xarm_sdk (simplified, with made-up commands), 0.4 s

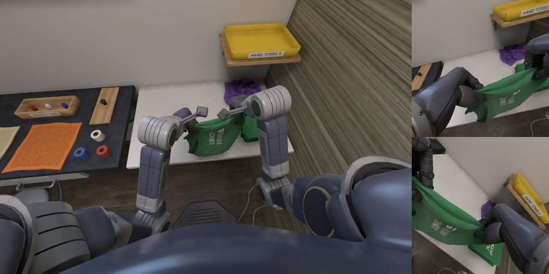R 432 -157 1073, 2 -5 -100, 99 15 1, 2, tips 16 35 126, 22 53 126, 2 51 127, -13 48 122, -28 49 110. L 409 -4 1073, 6 -42 -91, -99 -15 0, 2, tips 14 -35 125, 21 -52 126, 1 -52 126, -13 -47 121, -27 -49 109. Base. Head -6 60. Camera 99 -8 1537, 50 -5 -87, -11 -99 0
right.set_servo_cartesian([432.1, -156.6, 1073.0, 179.5, 2.8, 98.6])
right.set_gripper_position(15)
right.move_thumb(15.7, 35.4, 125.6)
right.move_index(21.9, 52.9, 126.4)
right.move_middle(2.0, 51.2, 127.3)
right.move_ring(-12.9, 47.7, 122.2)
right.move_little(-28.0, 48.9, 109.5)
left.set_servo_cartesian([409.3, -3.8, 1073.1, 180.0, -25.0, -81.3])
left.set_gripper_position(20)
left.move_thumb(14.4, -34.9, 125.1)
left.move_index(21.3, -52.0, 126.1)
left.move_middle(1.2, -52.3, 125.6)
left.move_ring(-12.8, -46.9, 121.1)
left.move_little(-27.3, -49.2, 109.2)
base.move(0.0, 0.0, 0.0)
head.move(-6.1, 60.0)

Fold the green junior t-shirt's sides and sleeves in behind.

right.set_servo_cartesian([434.3, -203.3, 1072.6, 179.7, 3.1, 100.6])
right.set_gripper_position(0)
right.move_thumb(21.9, 85.7, 95.5)
right.move_index(18.0, 25.0, 111.5)
right.move_middle(5.5, 34.7, 118.0)
right.move_ring(-12.8, 47.7, 121.6)
right.move_little(-27.5, 49.7, 109.5)
left.set_servo_cartesian([405.1, -50.7, 1072.7, 179.9, -25.3, -79.5])
left.set_gripper_position(0)
left.move_thumb(21.4, -82.6, 96.7)
left.move_index(18.1, -24.3, 111.2)
left.move_middle(4.6, -37.9, 117.3)
left.move_ring(-12.8, -46.9, 121.2)
left.move_little(-27.2, -49.1, 109.2)
base.move(0.1, 0.0, 0.0)
